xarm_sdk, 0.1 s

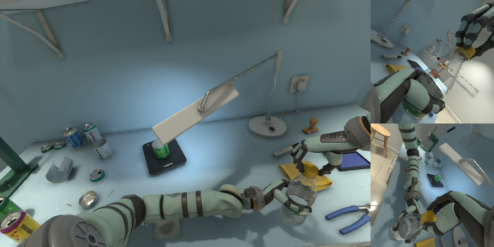R 529 74 216, 0 0 -100, -10 99 0, 23, tips 9 21 104, 19 55 105, 3 59 105. L 534 55 103, 14 -99 0, -99 -14 0, 38, tips 13 -14 104, 17 -66 105, 4 -65 105. Camera 164 65 566, 54 63 -56, 69 -71 -14
right.set_servo_cartesian([528.8, 74.0, 215.6, 179.7, 0.0, -174.1])
right.set_gripper_position(246)
right.move_thumb(8.9, 21.1, 103.6)
right.move_index(18.8, 55.5, 104.9)
right.move_middle(3.3, 58.6, 105.3)
left.set_servo_cartesian([534.1, 55.3, 102.7, 10.8, -89.8, 87.1])
left.set_gripper_position(404)
left.move_thumb(12.9, -14.3, 103.7)
left.move_index(17.2, -65.9, 104.6)
left.move_middle(3.7, -64.5, 104.9)

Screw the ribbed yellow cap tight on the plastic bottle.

right.set_servo_cartesian([529.6, 74.5, 215.8, 179.7, 0.0, -174.2])
right.set_gripper_position(90)
right.move_thumb(16.5, 50.1, 92.6)
right.move_index(16.7, 37.9, 98.4)
right.move_middle(3.8, 45.5, 100.7)
left.set_servo_cartesian([534.1, 55.7, 102.8, -24.4, -89.6, 122.6])
left.set_gripper_position(249)
left.move_thumb(11.1, -27.3, 101.8)
left.move_index(17.0, -54.9, 103.4)
left.move_middle(3.9, -60.1, 104.0)
